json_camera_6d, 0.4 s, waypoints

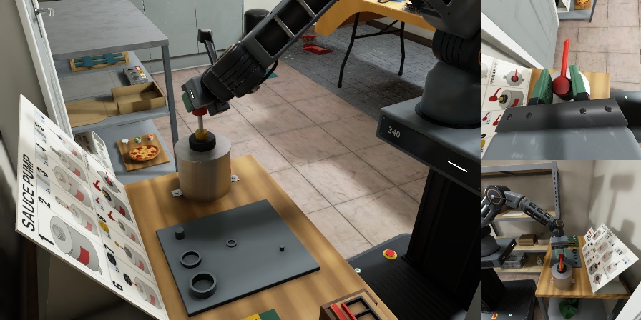R -90 -126 870, -46 14 87, 81 -33 48, 31. Camera 577, -2 -84 -54
{"arm": {"position": [-0.090, -0.126, 0.870], "rotation": [-0.359, -0.932, -0.040, 0.810, -0.333, 0.483], "gripper": 0.031}}

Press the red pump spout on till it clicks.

{"arm": {"position": [-0.089, -0.116, 0.876], "rotation": [-0.360, -0.932, -0.040, 0.810, -0.334, 0.483], "gripper": 0.021}}
